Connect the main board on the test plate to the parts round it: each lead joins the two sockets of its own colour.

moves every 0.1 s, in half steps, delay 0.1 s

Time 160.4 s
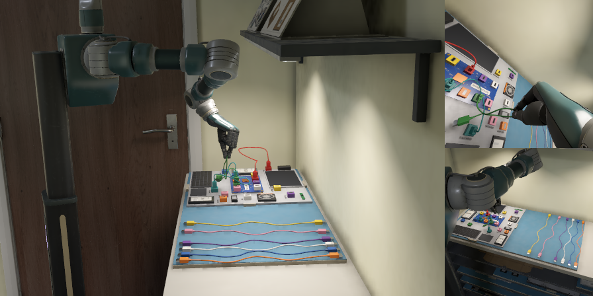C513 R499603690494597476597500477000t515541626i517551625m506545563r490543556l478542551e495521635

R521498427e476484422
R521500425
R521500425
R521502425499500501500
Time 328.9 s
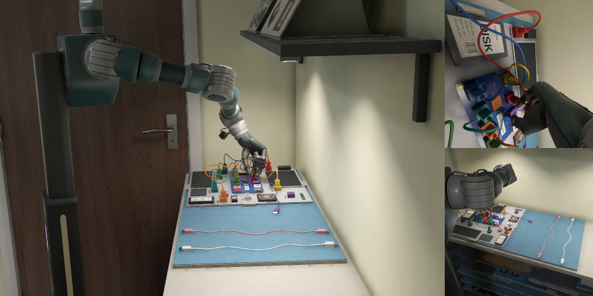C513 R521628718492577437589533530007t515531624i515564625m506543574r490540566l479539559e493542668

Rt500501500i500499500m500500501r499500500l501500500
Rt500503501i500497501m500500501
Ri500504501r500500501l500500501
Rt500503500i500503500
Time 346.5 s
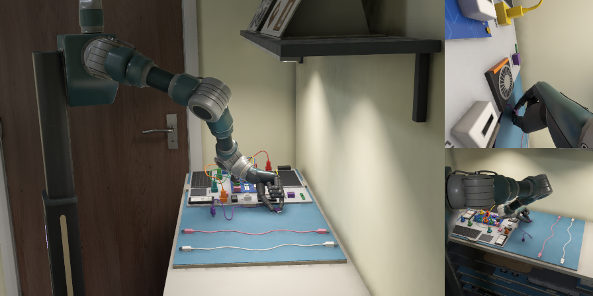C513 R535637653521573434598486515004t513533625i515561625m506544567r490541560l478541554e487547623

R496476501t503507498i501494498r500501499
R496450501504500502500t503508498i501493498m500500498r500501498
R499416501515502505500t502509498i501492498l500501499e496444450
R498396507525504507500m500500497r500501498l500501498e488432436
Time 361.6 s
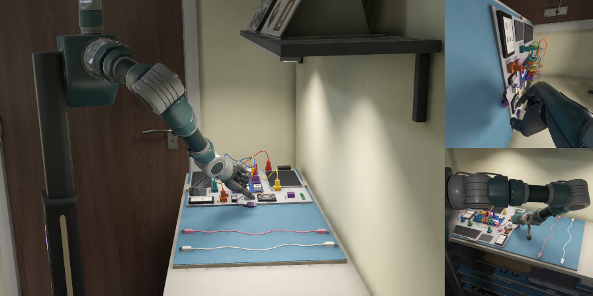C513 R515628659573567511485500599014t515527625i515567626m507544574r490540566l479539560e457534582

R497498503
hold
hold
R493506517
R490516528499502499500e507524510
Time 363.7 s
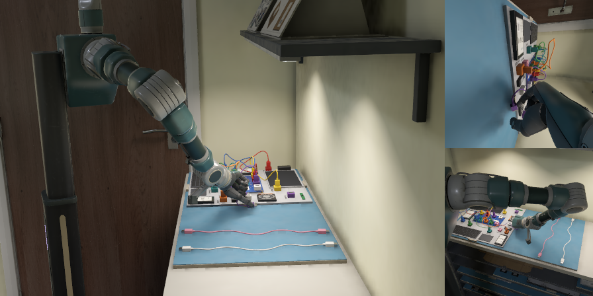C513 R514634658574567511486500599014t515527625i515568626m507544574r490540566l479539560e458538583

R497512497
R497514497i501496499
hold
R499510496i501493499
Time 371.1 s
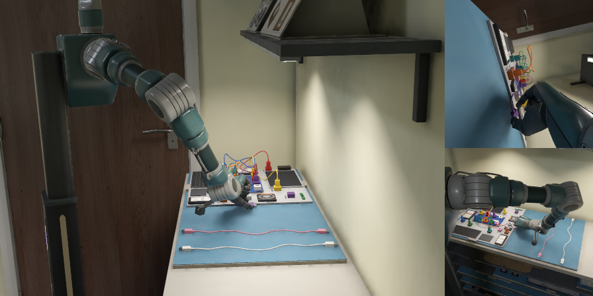C513 R514635660558569543476464590011t513529624i515565625m507544574r490540566l479539560e463540588

Rt502505500i501495500
Rt502505500i501495500
Rt502500500i501495500
Rt502504499i500496499
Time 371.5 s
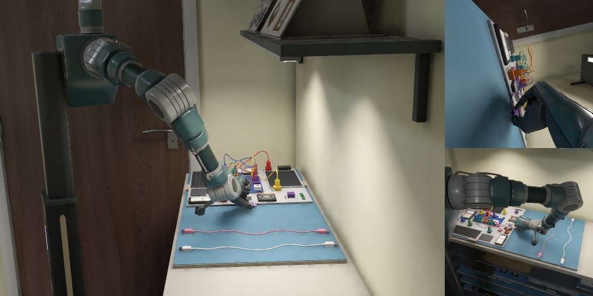C513 R514635661558569543476464590004t513533625i516560626m507544574r490540566l479539560e463541588

Rt502509497i501493497m500499497r500501498l500500498
Rt503513496i502490496r500500497l501500497
Rt502510497i501492497m500500497
Rt502510497i501491497m500500497r500500497l501501497
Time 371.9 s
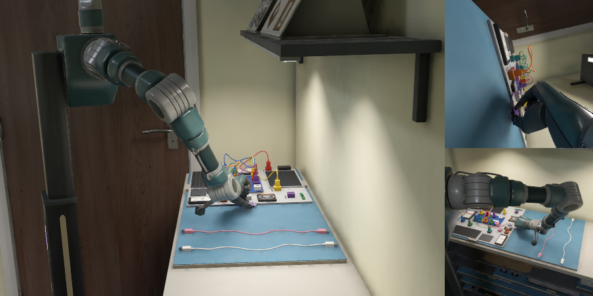C513 R514635661558569543476464590002t514534624i516559625m507543572r491540564l479539557e463541588

Rt502511497i501490497m500500497r500500497
Rm500500497l500500498
Rm500500497r500500497l500500498
hold
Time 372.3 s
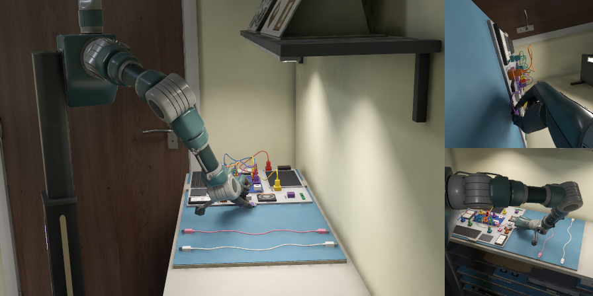C513 R514635661558569543476464590000t513536624i516558625m507544568r491540561l479540555e463541588

Rt504509498i502490497m500500497r499500497l500501498
R499502499
R499500496m500500497r500501498l500501498
R500500492
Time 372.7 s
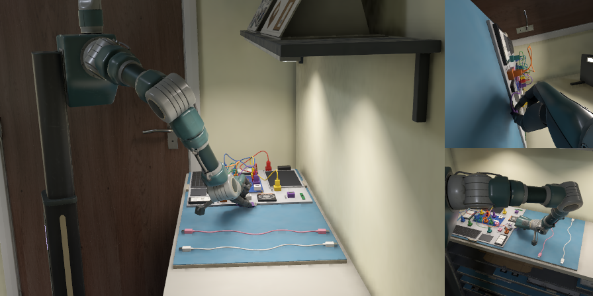C513 R514635661558569543476464590000t513539623i516558625m507544565r490540558l479541552e463540588

R501500486
R502500482t502506498m500501499r499501499l500501499
R503502479t501500500i501494498r499502500l500501500
R503504479t500499500m500500501r499501501l500500501
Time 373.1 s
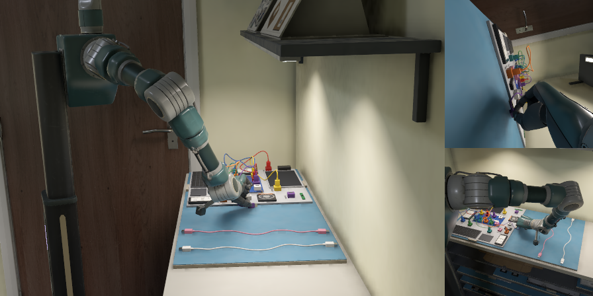C513 R514634658558569544476463590000t515542623i516557625m507545563r490541556l478542551e463540587

R501504486t501501500i501494498m500499502r500500502l501499502
Rt501503499i501492497m500499502
R500506494497502500500t501504499i502490497
R499506496t500504499i502489497m500501500r500501499
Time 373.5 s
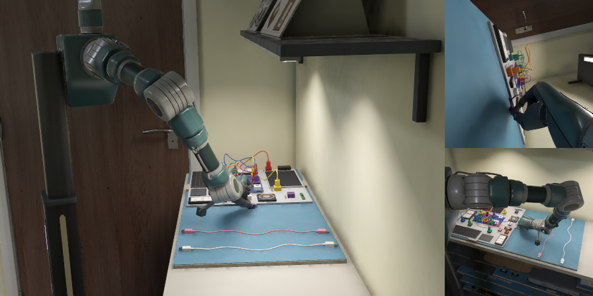C513 R515634656558569544476463590000t516543622i516557625m507544565r490542558l479541553e463539587

Rt500504499i502489497m500501499l500501499
R499506496i502488496m500501498r500501498
hold
R499500499t500500499i501491497m499500501r500500501l501499501
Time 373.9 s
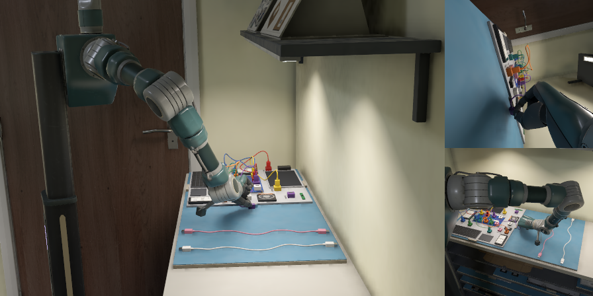C513 R515634656558569543477463590000t516545622i516557625m507545564r490542557l478542552e462539587

R497494503496500498500t500495501i501497499r500497503l501498504
R496488504485500495500t499486502i499507500m500499506r500499505l500499504
R495484507472500490500t500484502i499512500m500499509r500499504l500499503
R495482512464502487500i499512500
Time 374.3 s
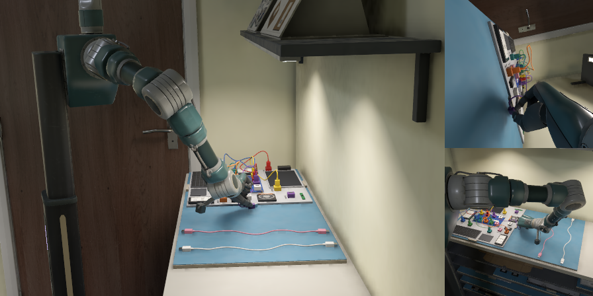C513 R515633656560571538476470592000t515536623i516558625m506544568r490541561l478540555e461538586

R496484514463502485500i499506501m500500505r500500502l500500502
R495490512468500488500t500498500r500500502l500500502
R495494510475500490500i500499500m500500501r500500502
R495496507486500494500r500500502l500500501
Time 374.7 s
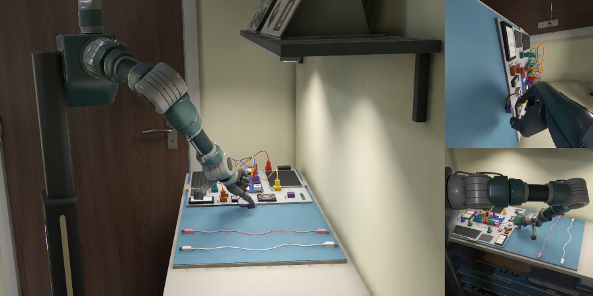C513 R514630658566572521475496597013t515527624i515568626m507544574r490541563l478540558e459534583

Rr500500502l500500501
hold
hold
Rl501499501
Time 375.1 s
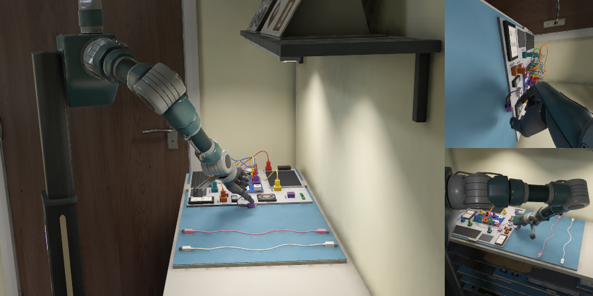C513 R514630658567572518475500597013t515527624i515566625m506544574r490541566l478540559e458534582

hold
hold
hold
hold
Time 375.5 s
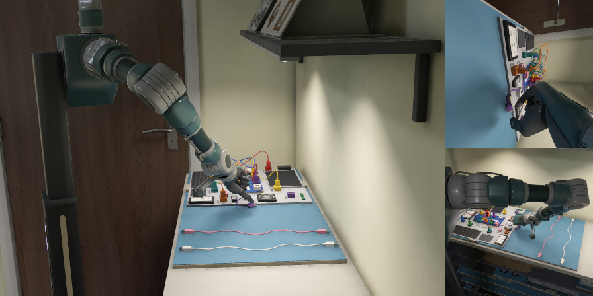C513 R514630658567572518475500597013t515527624i515566625m506544574r490541566l479539560e458534582

hold
hold
hold
hold
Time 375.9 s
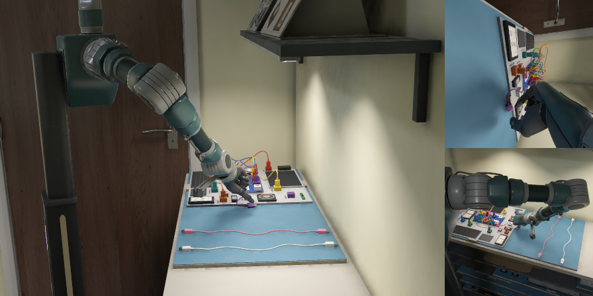C513 R514630658567572518475500597013t515527624i515566625m506544574r490541566l479539560e458534582

hold
hold
Re505496503
hold
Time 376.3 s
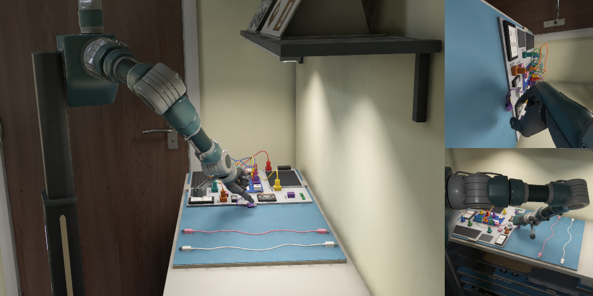C513 R514630658567572518475500597013t515527624i515566625m506544574r490541566l479539560e458534582

Re514486506
hold
R500496503e515486508
Rt500501500i500499500e515484508
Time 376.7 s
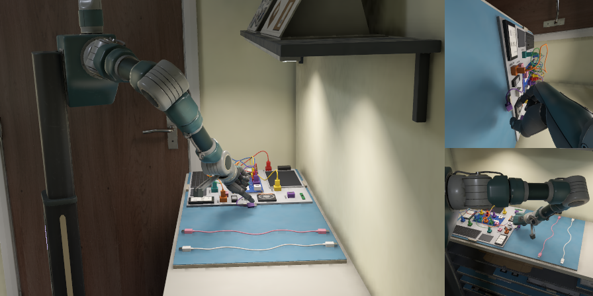C513 R514630658567572518475500597013t515527624i515566625m506544574r490541566l479539560e460532583

R498494504497506503500t500502500i500498500
R496492504498512507500t500506499i500494499m500500498r500500498l500501498
R496492504497514508500t500499500i500501500m499500500r500499500l500501500
R494492505497514508500t500503499i500497499m500500499
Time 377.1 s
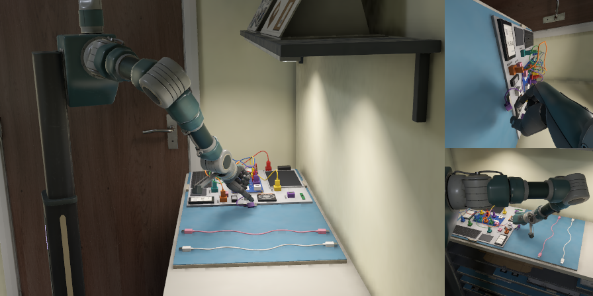C513 R514629658566574514480500598008t515530624i516563625m506544573r490541565l479539559e461530583

R495494507500514508500t500499501i500502501m500500501r500500501l500499501
R495494507500514508500t500502500i500498500l500499500
R495494510498514510500t500505499i500495499m500500498r500501498l500500498e505496503
R494490511498518513500t500499500i500501500m500500501r500500501l501500500
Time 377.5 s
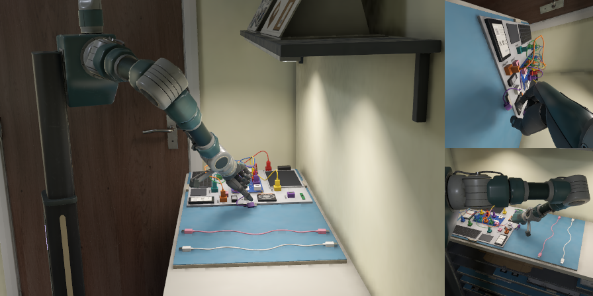C513 R514628658562579507489500599008t515530624i516563625m506544574r490540566l479539559e459531583

R495490510499522514500m500500501r500500501l500500501
R498488507499526517500i499504501l500500501
R497492505499528520500e522480515
R497490505502530520500e515484511
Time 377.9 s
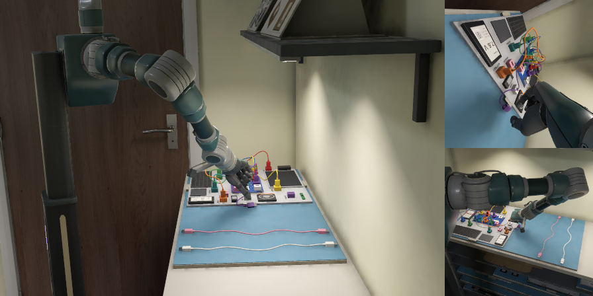C513 R513627660552585497505500600010t515529624i515564625m506544575r490540566l479539560e464526585

R494494505503532521500e514486509
R497492505503532521500e510492508
R497494505505532520500
R497494505507532520500
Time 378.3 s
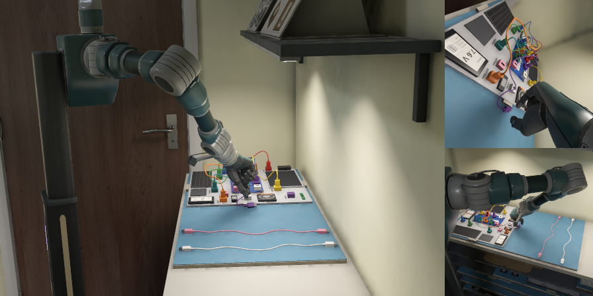C513 R513626660537592489527500596010t515529624i515565625m506544575r490540566l479539560e467524588

R497494505507532520500e503500503
R497496505509532519500
R496496504509532519500e493512495
R496496504512532519500
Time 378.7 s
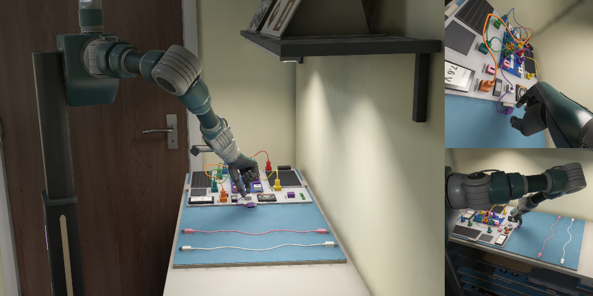C513 R512626661521597488549500587010t515529624i515565625m506544575r490540566l479539560e468524588

R494496503513530518500
R494496503513530515500e488514492
R494498503513532515500
R496500501515532516500
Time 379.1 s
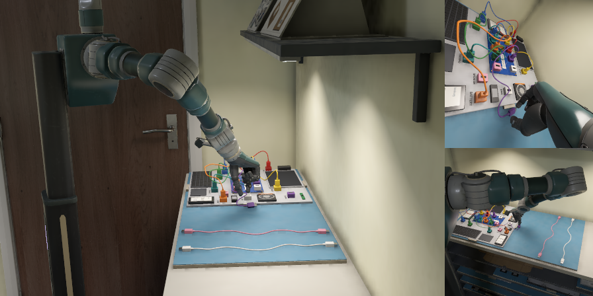C513 R511625662506600495567500574010t515529624i515565625m506544575r490540566l479539560e466526587

R497498503516530515500
R494498503516530512500
R493498501518532511500
R493498501518532511500
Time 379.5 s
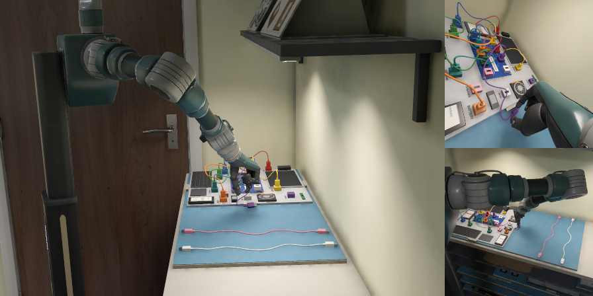C513 R510625663495600506582500557010t515529624i515565625m506544575r490540566l479539560e464527586

R493498501518530511500
R491500502519530510500
R491500502519532507500
R490500501519532507500
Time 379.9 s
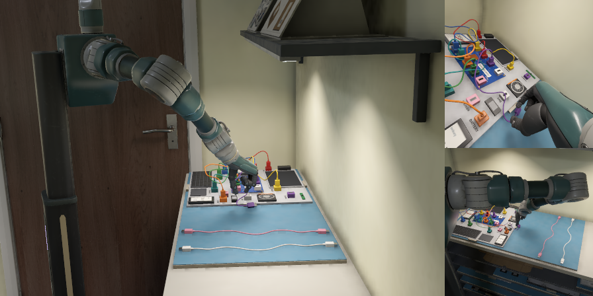C513 R509625663491597521593500537010t515529624i515565625m506544575r490540566l479539560e461529584

R490500501521532505500
R490500501520530504500
R489500502520528504500
R490500504518524502500
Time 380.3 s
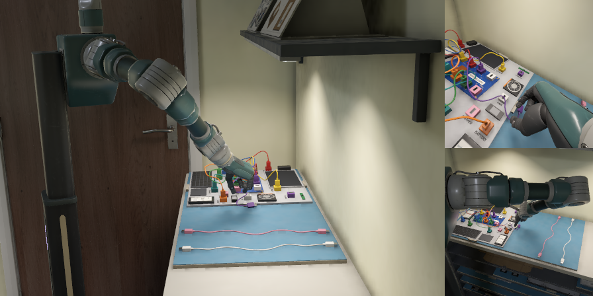C513 R507625664494593537599500516010t515529624i515565625m506544575r490540566l479539560e458531582

R491500502516522499500
R491502502510516499500
R488504505506510500500
R490502507503504500500
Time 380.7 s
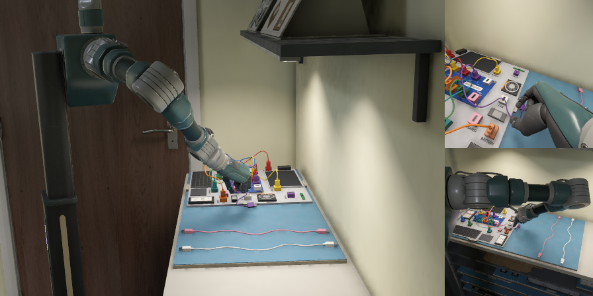C513 R506625664499589546600500502010t515529624i515565625m506544575r490540566l479539560e457533581

hold
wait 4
R500500500
hold
hold
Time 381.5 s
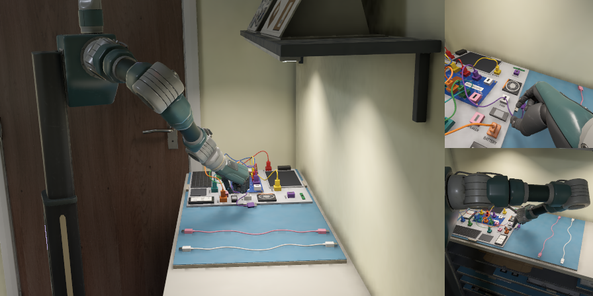C513 R505626665499588547600500501010t515529624i515565625m506544575r490540566l479539560e457533581

hold
R496508501i500499500
R494516500t500505499i501495499m500500499r500500499l500500499
R494524500t500502500i500498500m499500500r499500500l501500500
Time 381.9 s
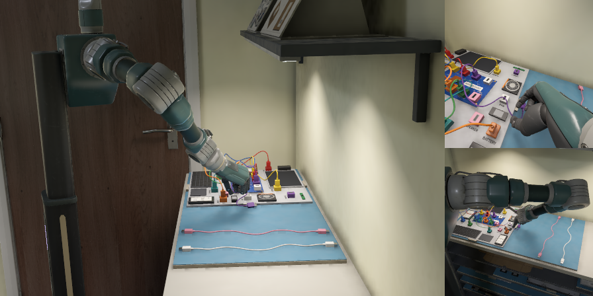C513 R505627664499588547600500501010t515529624i515564625m506544575r490540566l478539560e457534582

R494528500501502499500i500498500
R496528498t500504499i500495499m500500499r500500499l500500499
R496524498t500499500i499500500m501500500r501500500l500500501
R499516501t500503499i500497499m500500499l500500499
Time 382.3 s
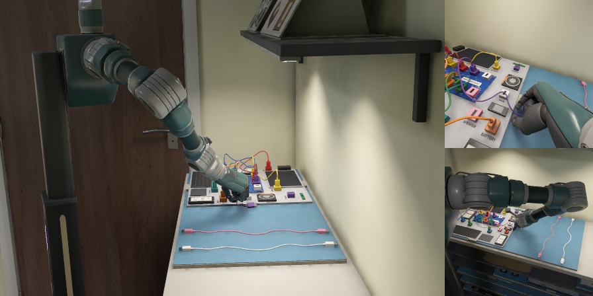C513 R505633664500588547600500501003t515533623i516559625m506544574r490540565l479539559e458537583

R497510503t500498501i500502501m500500501r500500501l500500501
Rt500501500i500498499r499500500
R497502500t500504499i501495498m500500498r499500498l500500499
Rt500500501i500501500m499500500r499500500l501500500
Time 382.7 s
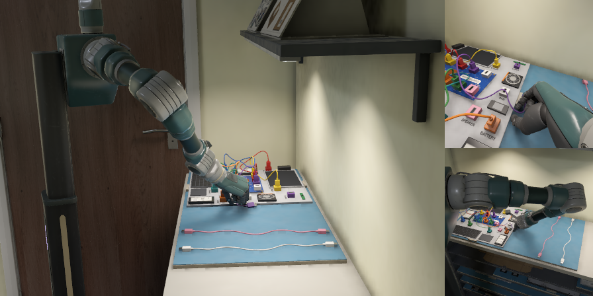C513 R505635664500588547600500501003t515533624i516559625m506544574r490540566l478539560e459538584

Rt500502501i500500501m500500501r500500501
R497498503t500501501m500500501
Rt500504500i500498501
Rt500505500i500497500
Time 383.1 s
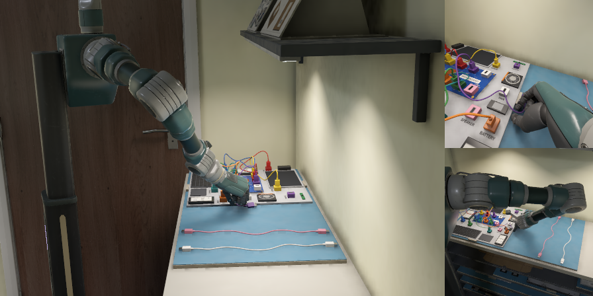C513 R505635664500588547600500501001t515535624i516558625m506544574r490540566l479539560e459539584

Ri500496500
Rt500504500i501495500
Rt500504500i501496500
Rt500505500i501495499
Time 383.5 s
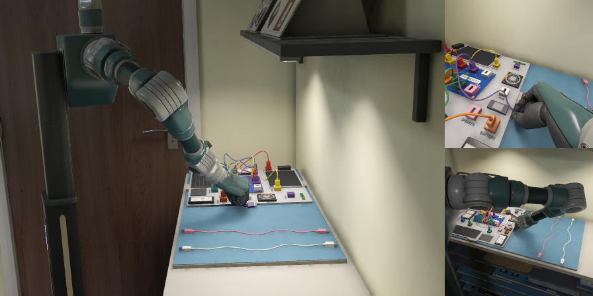C513 R505635664500588547600500501000t515539625i516555626m506544574r490540566l479539560e459539584

Rt500506500i501494499
Rt499507499
Ri501494498
Rt500505498i500495498
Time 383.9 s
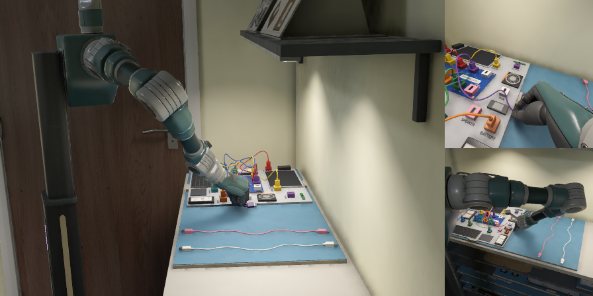C513 R505635664500588547600500501000t515541626i517554626m506544574r490540566l479539560e459539584

Rt500509497i501491497m500500499r500500499l500500499
Rt501513495i502487495m500500497r500500497l500500497
Rt501515495i502485495
Rm500500497r500500497
